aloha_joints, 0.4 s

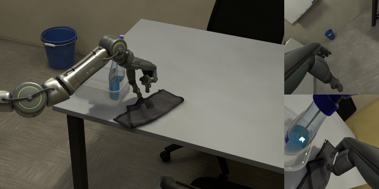R joints 48 67 44 38 -72 -12, 666 -884 834, -11 -25 -96, 92 -39 0, 13, tips 18 34 148, 18 78 149, 8 52 88, -12 48 78, -25 47 71. L joints 43 19 103 16 -107 15, 729 265 758, 0 0 -100, -100 0 0, 114, tips 18 13 147, 25 -124 148, 5 -124 149, -15 -125 145, -33 -123 122. Torso joints 487. Camera -574 -1288 1694, 79 26 -56, 33 -94 2
[0.756, 0.323, 1.791, 0.273, -1.866, 0.263, 1.00, 0.018, 0.013, 0.147, 0.025, -0.124, 0.148, 0.005, -0.124, 0.149, -0.015, -0.125, 0.145, -0.033, -0.123, 0.122, 0.840, 1.167, 0.769, 0.656, -1.256, -0.216, 0.12, 0.018, 0.034, 0.148, 0.018, 0.078, 0.149, 0.008, 0.052, 0.088, -0.012, 0.048, 0.078, -0.025, 0.047, 0.071, 0.487]

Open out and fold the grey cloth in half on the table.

[0.756, 0.323, 1.791, 0.273, -1.866, 0.263, 1.00, 0.018, 0.013, 0.147, 0.025, -0.124, 0.148, 0.005, -0.124, 0.149, -0.015, -0.125, 0.145, -0.033, -0.123, 0.122, 0.867, 1.154, 0.614, 0.789, -1.188, -0.186, 0.13, 0.018, 0.033, 0.148, 0.018, 0.079, 0.149, 0.008, 0.052, 0.088, -0.012, 0.048, 0.078, -0.025, 0.047, 0.071, 0.487]
